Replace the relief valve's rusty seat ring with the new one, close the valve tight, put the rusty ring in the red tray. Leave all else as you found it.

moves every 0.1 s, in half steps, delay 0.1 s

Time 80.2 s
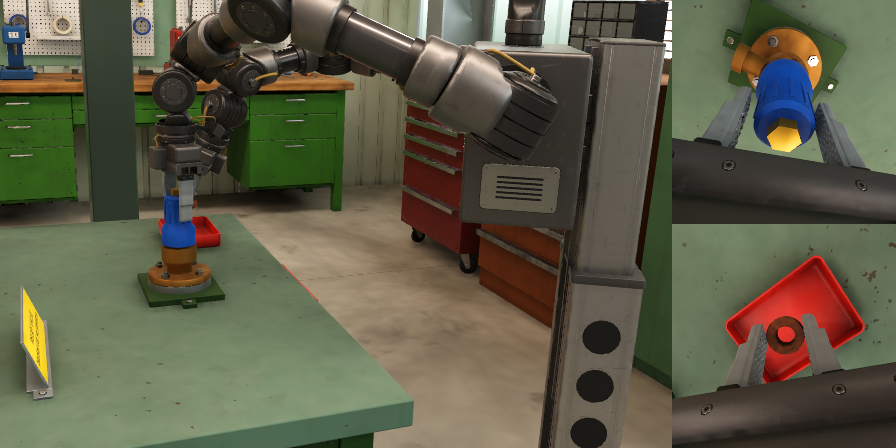C515 R423604655461592501502500600035e499522685 L434592579500600500573500432060e478499536

L501500498500384500500
L501500498500382500500
L500500500500382500500
L500500500500382500500
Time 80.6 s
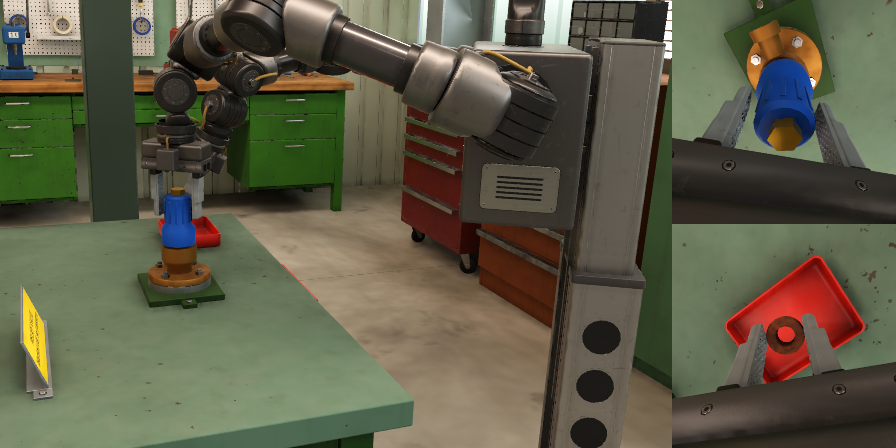C515 R423604655461592501502500600035e499522685 L435592578500600500600500496060e475505534

L500500500500380500500e493518497
L501500498500382500500
L503500500500382500500e499502502
L500500500500384500500e502494504
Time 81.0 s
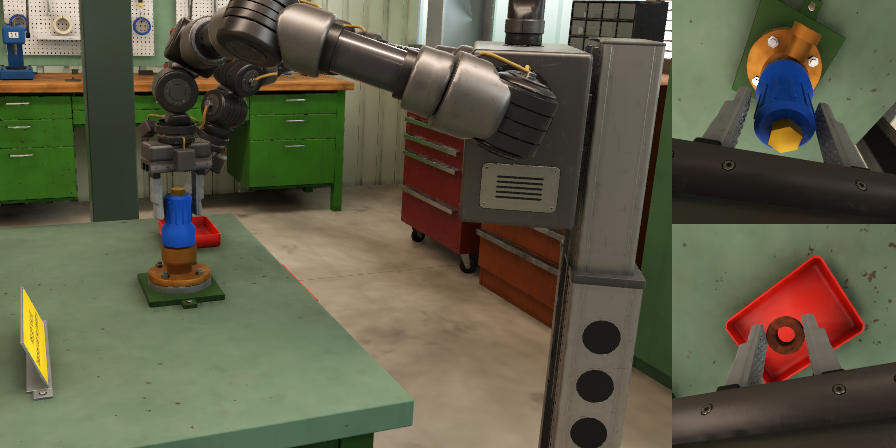C515 R423604655461592501502500600035e499522685 L435592578500600500571500571060e474508533

L500498500500382500500
L502498501500382500500e500500500
L500500500500382500500e502498501
L500498500500382500500e502496504
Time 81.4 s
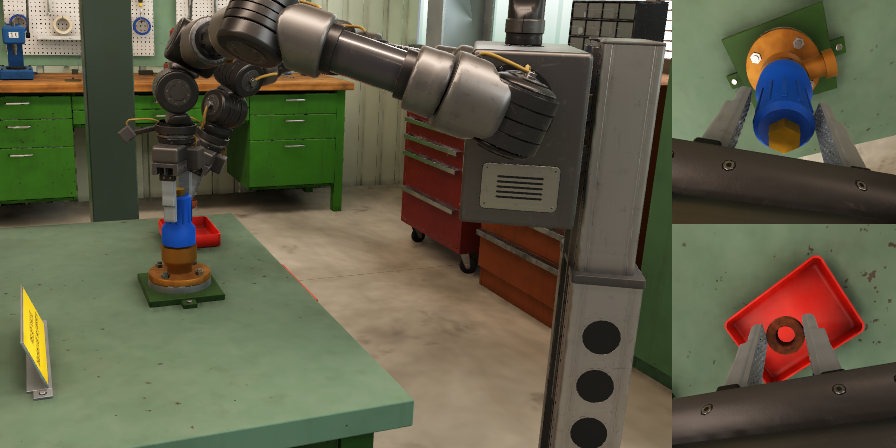C515 R423604655461592501502500600035e499522685 L434592579500600500497500600060e474507533

L501500498500382500500e500500500
L501500498500382500500e500500500
L500500500500382500500e500498503
L500500500500382500500e500498503
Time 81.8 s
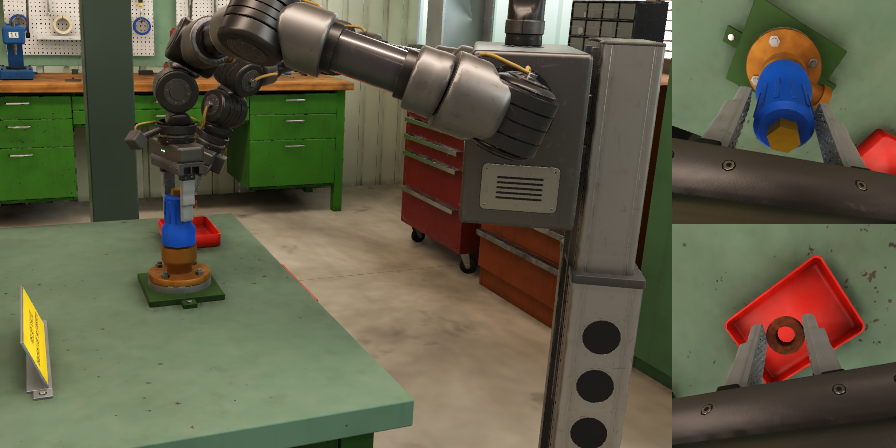C515 R423604655461592501502500600035e499522685 L434592578500600500425500566060e474507533

L502500501500382500500e500500500
L502500501500382500500e498504499
L501500498500382500500e499502502
L501500498500382500500e502496501
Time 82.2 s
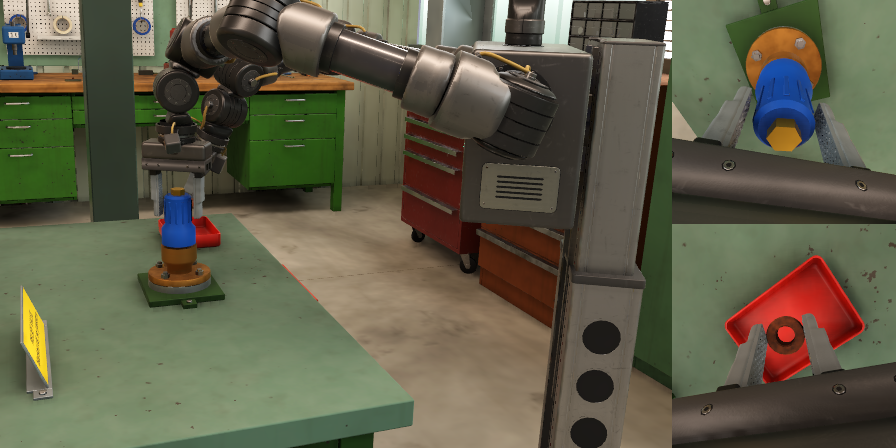C515 R423604655461592501502500600035e499522685 L435592579500600500400500491060e474507533

L500498500500382500500
L500498500500386500500e500500500
L500500500500402500500
L500500500500426500500e503496497
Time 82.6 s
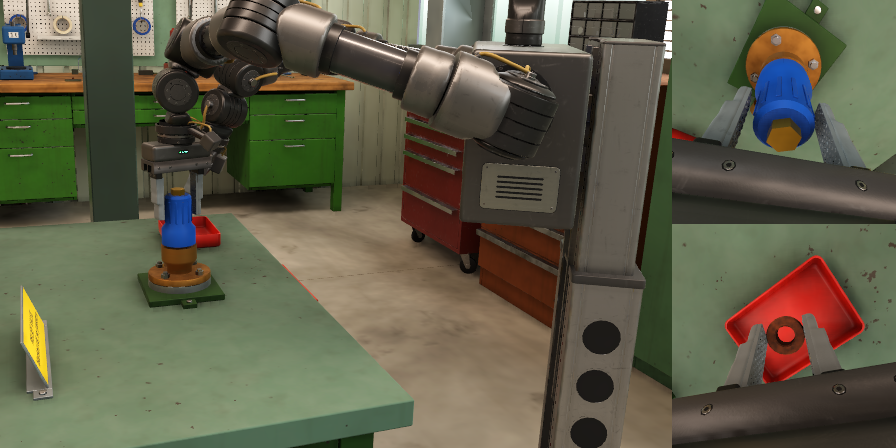C515 R423604655461592501502500600035e499522685 L434592578500600500435500424060e474507533

L501500498500456500500
L501498498
hold
hold
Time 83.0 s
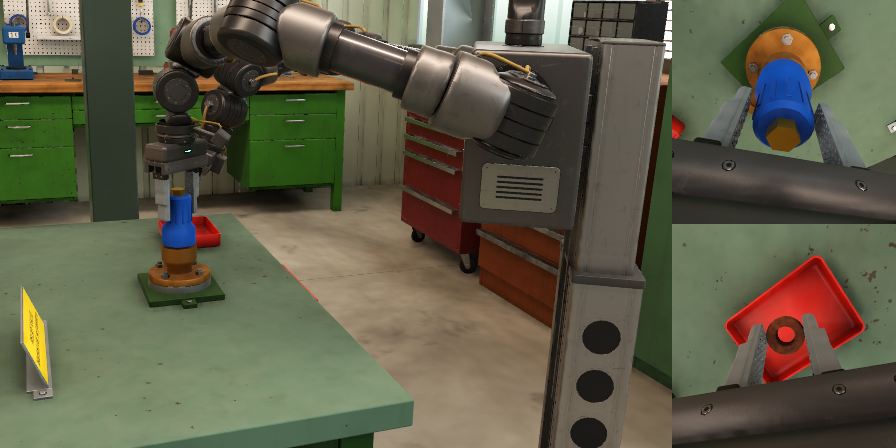C515 R423604655461592501502500600035e499522685 L435592578500600500450500413060e474507533

L500500500500500500460
L500500500500500500460
L500500500500500500460
L500500500500500500460
L500500500500500500490
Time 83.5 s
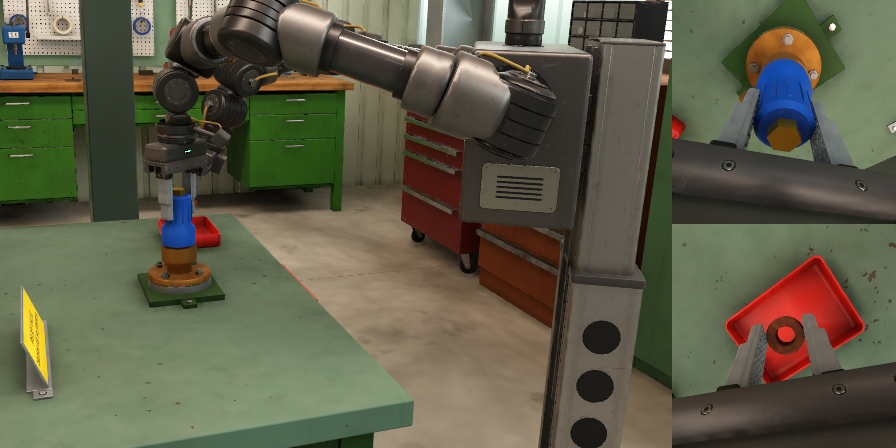C515 R423604655461592501502500600035e499522685 L435592579500600500451500413046e474507533

L500500500500500500490
L500500500500514500490
L500500500500538500500
L500500500500568500500
L500500500500594500500e509476505
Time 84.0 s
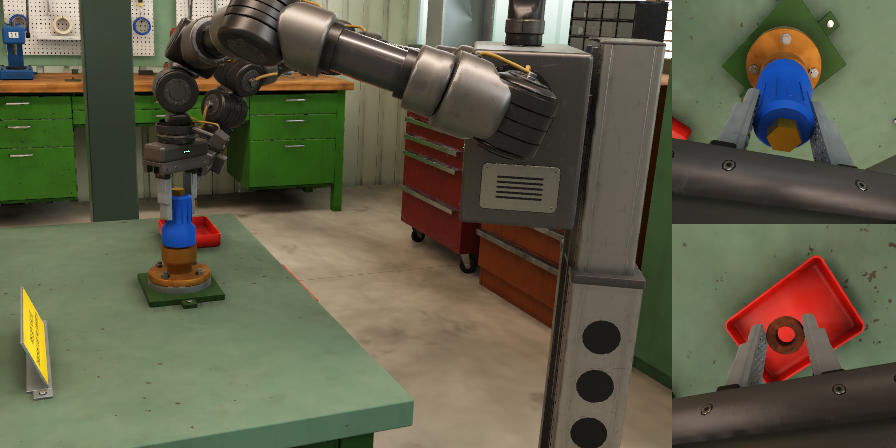C515 R423604655461592501502500600035e499522685 L435592579500600500431500428046e475506534

L500500500500612500500
L500500500500618500500
L500500500500618500500e504492501
L500500500500618500500
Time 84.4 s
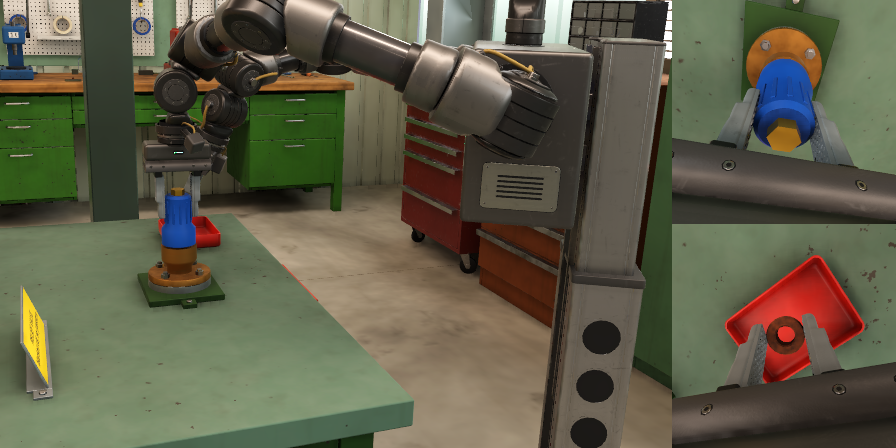C515 R423604655461592501502500600035e499522685 L435592579500600500400500497046e476502535

L500500500500620500500e501500498
L500500500500620500500e498504499
L500500500500620500500
L500500500500618500500e500500500
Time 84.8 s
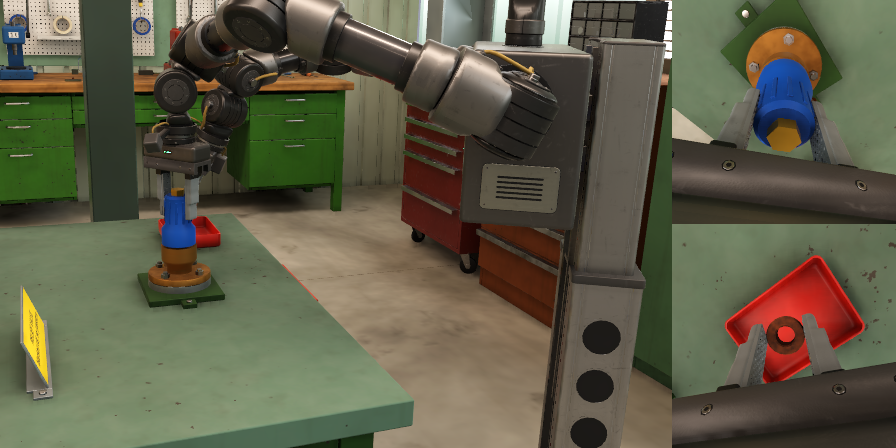C515 R423604655461592501502500600035e499522685 L435592579500600500424500565046e477502535

L500500500500618500500e498504496
L500500500500618500500e497506497
L500500500500618500500e501498498
L500500500500618500500e502498501
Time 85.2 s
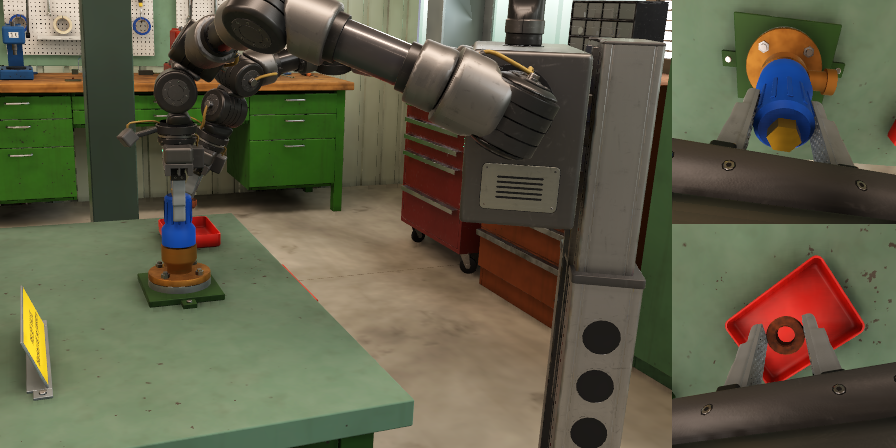C515 R423604655461592501502500600035e499522685 L435592578500600500505500600046e476502535

L500500500500620500500e502498501
L500500500500620500500e500500500
L500500500500618500500e499502502
L500500500500620500500e498502499
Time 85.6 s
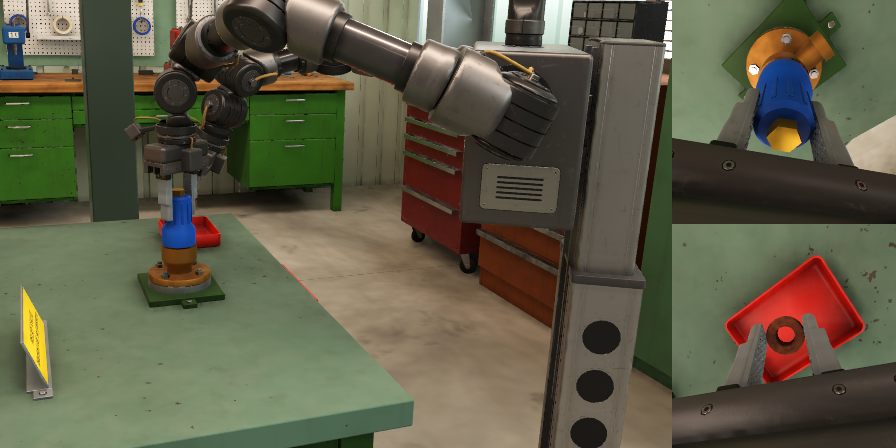C515 R423604655461592501502500600035e499522685 L435592578500600500577500564046e476502535

L500498500500618500500e499502502
L500498500500618500500e502498501
L500498500500620500500e502498501
L500498500500618500500e502496501
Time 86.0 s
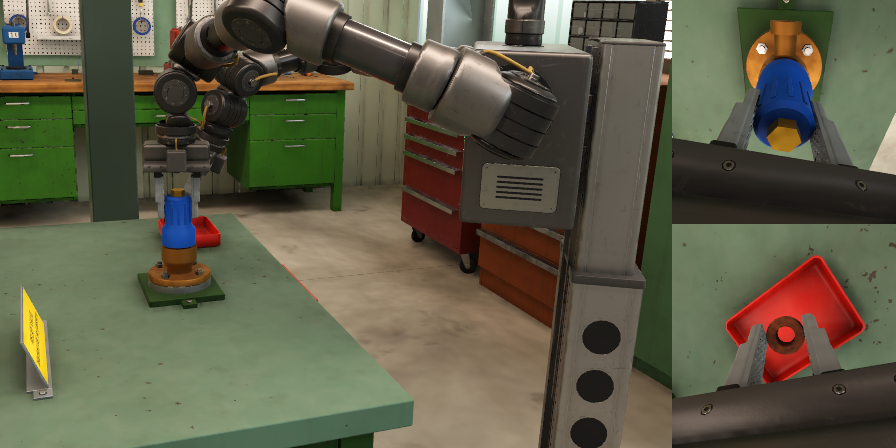C515 R423604655461592501502500600035e499522685 L435592578500600500599500487046e477502535

L500498500500618500500e500498503
L500498500500618500500
L500498500500608500500
L500498500500588500500
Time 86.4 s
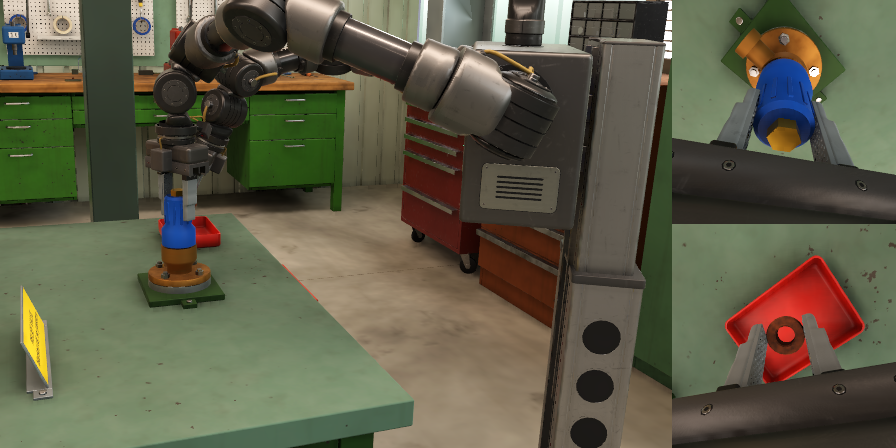C515 R423604655461592501502500600035e499522685 L435592578500600500567500426046e477500536

L500498500500560500500
L500498500500530500500
hold
hold
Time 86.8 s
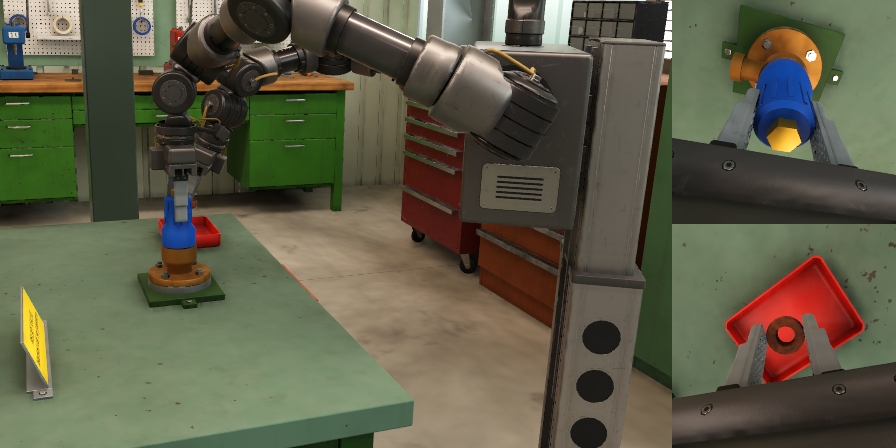C515 R423604655461592501502500600035e499522685 L435592578500600500536500407046e478498537

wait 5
L500496500500500500514
hold
hold
hold
hold
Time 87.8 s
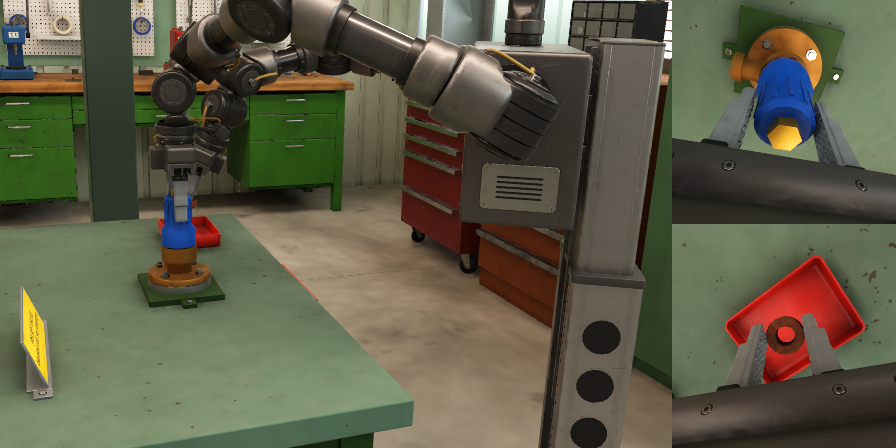C515 R423604655461592501502500600035e499522685 L434592578500600500536500407060e478498537

hold
L500502500500486500500
L502502501500462500500
L502500501500432500500
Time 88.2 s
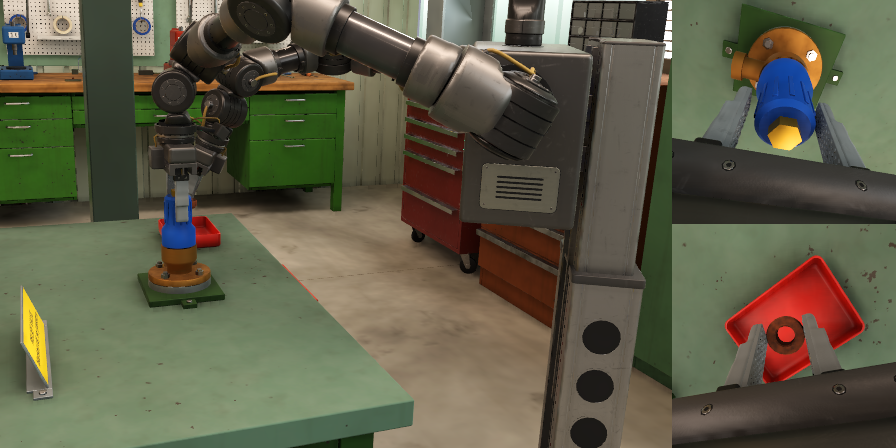C515 R423604655461592501502500600035e499522685 L434592579500600500551500414060e478499537

L501498498500404500500
L501500498500388500500
L500500500500384500500
L500500500500380500500
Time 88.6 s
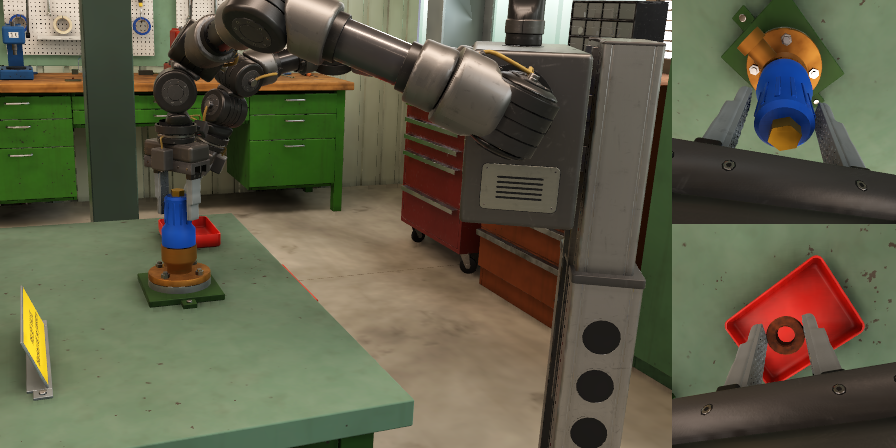C515 R423604655461592501502500600035e499522685 L434592579500600500593500464060e476503534

L500500500500380500500
L501500498500382500500e494516495
L501500498500380500500
L501500498500382500500e498502499
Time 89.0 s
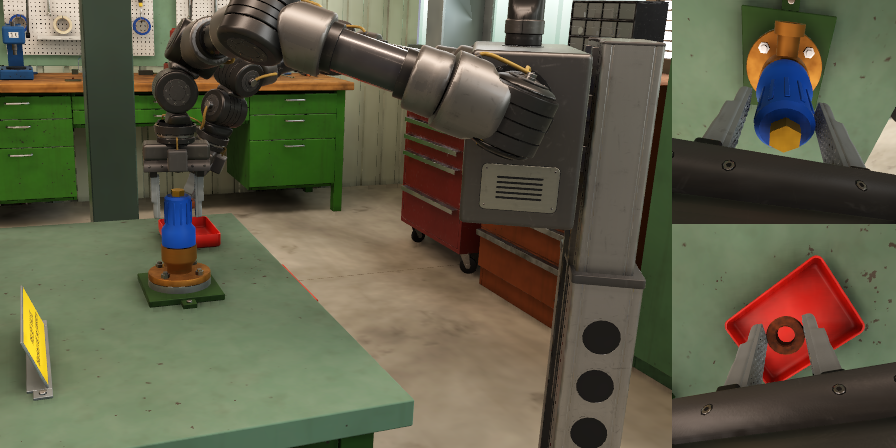C515 R423604655461592501502500600035e499522685 L434592578500600500590500544060e474507533

L500500500500380500500e500498503
L502498501500382500500e501496506
L502500501500380500500e500500500
L500500500500380500500e500500500
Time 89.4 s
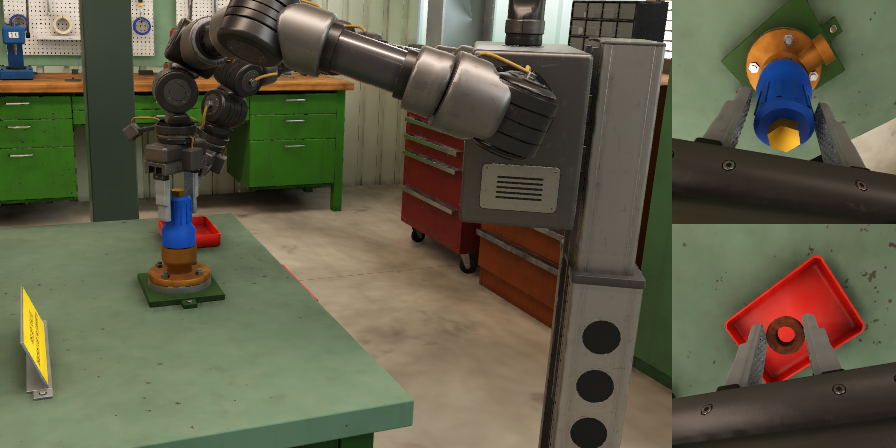C515 R423604655461592501502500600035e499522685 L435592579500600500528500596060e474507533

L498500499500380500500e500500500
L500500500500382500500e502498501
L502498501500382500500e500500500
L503498500500382500500e500498500
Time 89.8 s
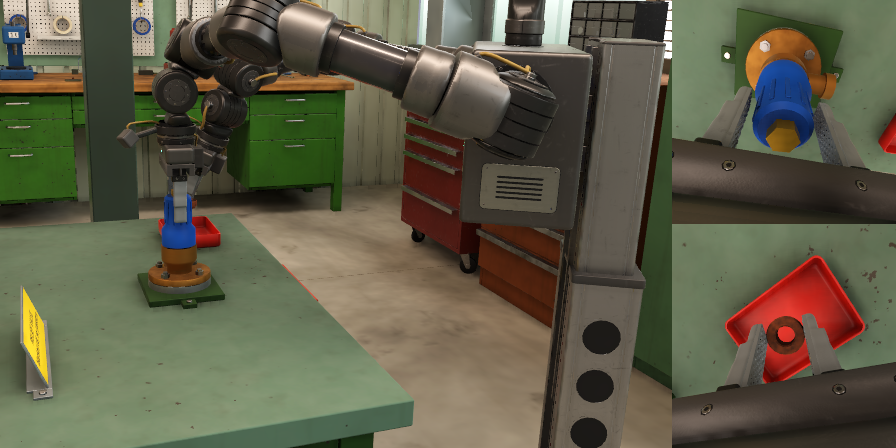C515 R423604655461592501502500600035e499522685 L434592579500600500449500586060e474507533

L501500498500382500500e500498500
L501500498500382500500e499500504
L500500500500382500500e499502504
L500500500500382500500e500500503
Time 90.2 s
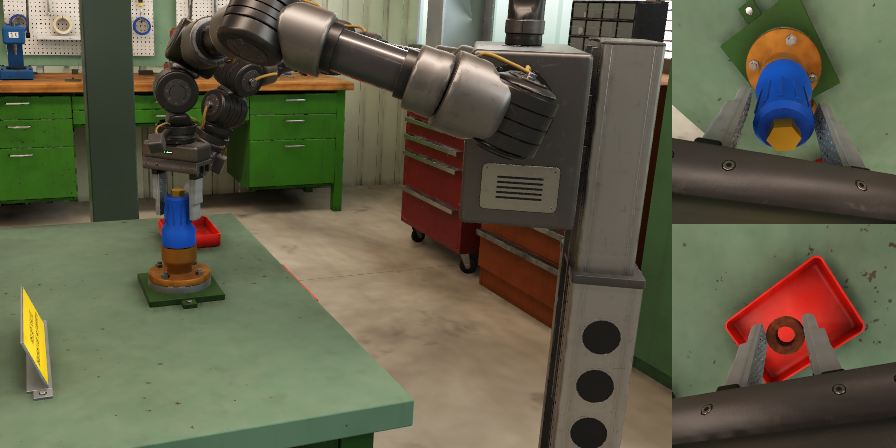C515 R423604655461592501502500600035e499522685 L435592578500600500402500521060e474507533

L500500500500380500500e500500500
L500498500500380500500e500502497
L500498500500380500500e500500500
L501500498500392500500
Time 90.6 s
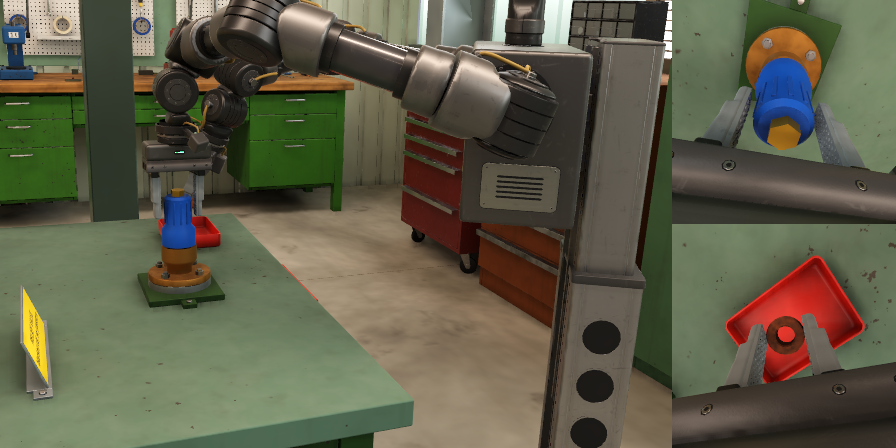C515 R423604655461592501502500600035e499522685 L434592578500600500418500442060e474507533

L500500500500412500500e500500500
L500500500500440500500e503494500
L502498501500472500500
hold
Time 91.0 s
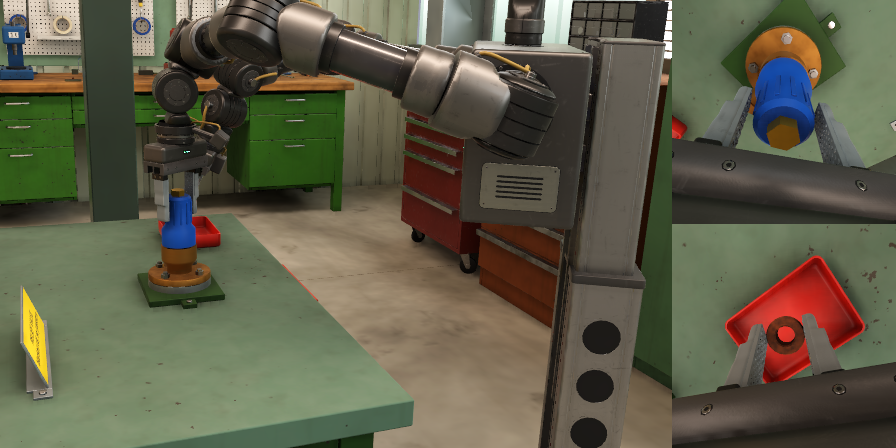C515 R423604655461592501502500600035e499522685 L435592579500600500452500412060e474507534

hold
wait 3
L501500498
hold
hold
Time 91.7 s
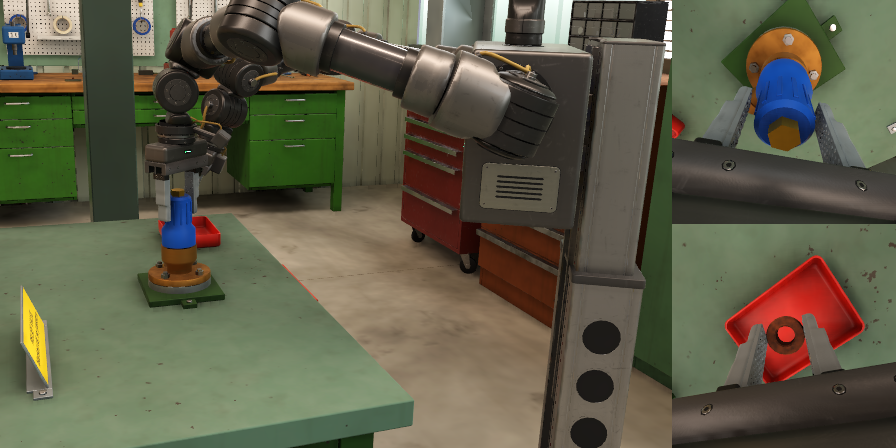C515 R423604655461592501502500600035e499522685 L435592578500600500451500413060e474507533

L500500500
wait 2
L500500500500500500460
L500500500500500500460
L500500500500500500460
L500500500500500500460
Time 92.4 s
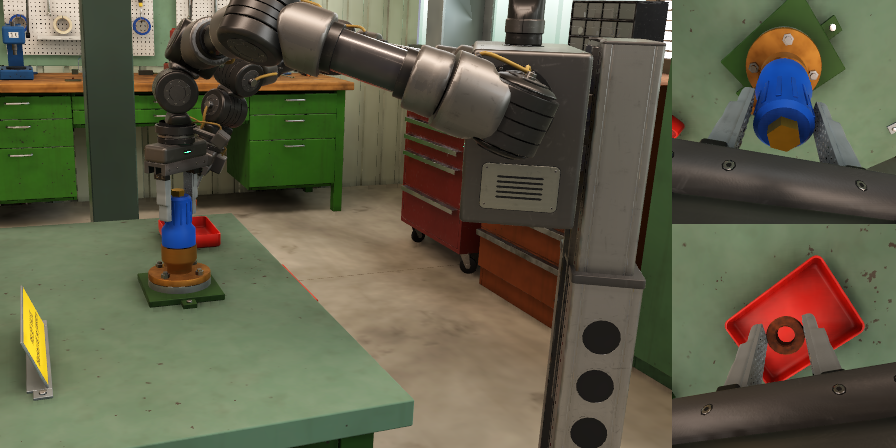C515 R423604655461592501502500600035e499522685 L435592579500600500451500413045e474507533

L501500498500500500490
L501500498500500500490
L501500498500512500490
L500500500500534500500
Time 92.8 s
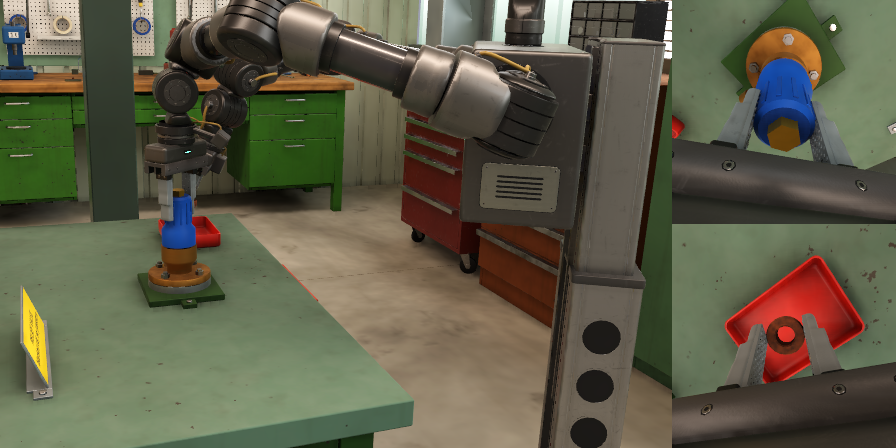C515 R423604655461592501502500600035e499522685 L435592579500600500447500415045e474507533

L500500500500564500500
L500500500500590500500e509478505
L500500500500606500500
L501500498500612500500
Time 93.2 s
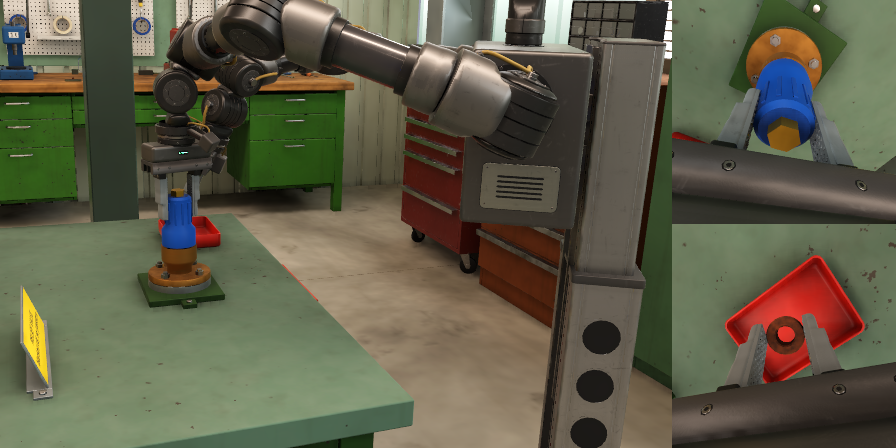C515 R423604655461592501502500600035e499522685 L435592579500600500411500454045e476503535

L501500498500614500500e504492501
L500500500500612500500e501498498
L500500500500612500500e500502497
L500500500500614500500e498504499
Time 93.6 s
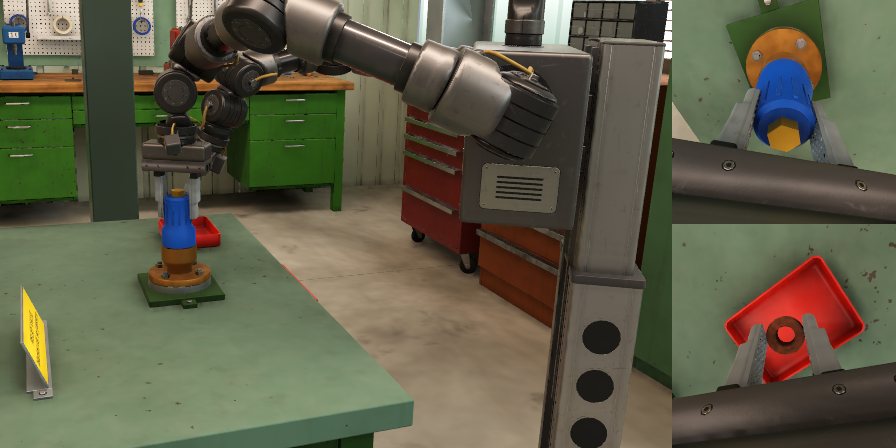C515 R423604655461592501502500600035e499522685 L435592579500600500405500530045e476502535

L500500500500612500500
L500500500500612500500e501498498
L498500499500614500500e500500500
L498500499500614500500e500500500
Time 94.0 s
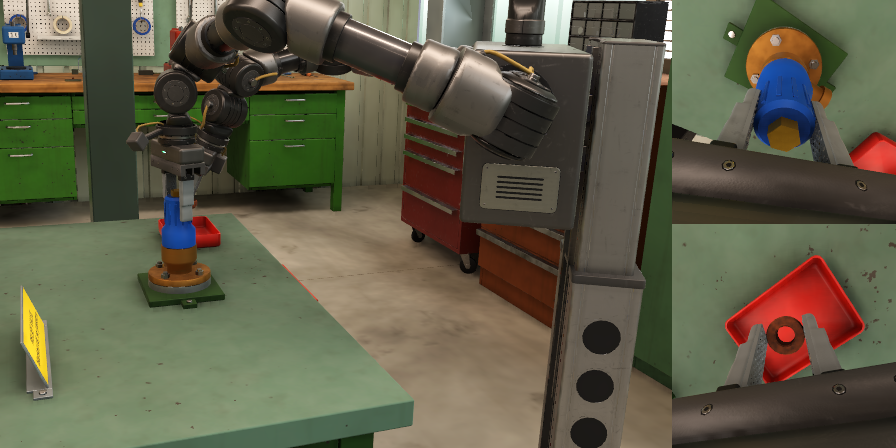C515 R423604655461592501502500600035e499522685 L435592579500600500453500588045e476502535

L498500499500614500500e500500500
L498500499500612500500e498502499
L500500500500612500500e499502502
L500500500500612500500e500502500
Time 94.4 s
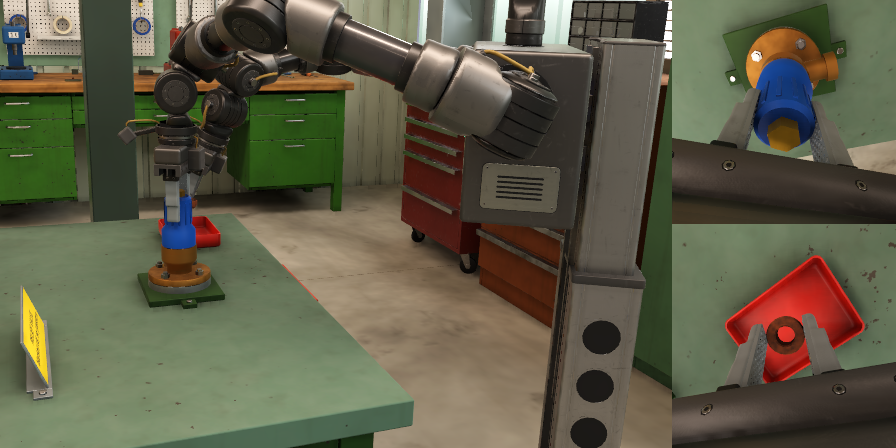C515 R423604655461592501502500600035e499522685 L435592578500600500529500596045e476502535

L500500500500614500500e500500503
L500500500500612500500e502496501
L500500500500612500500e499500502
L500500500500612500500e500500500
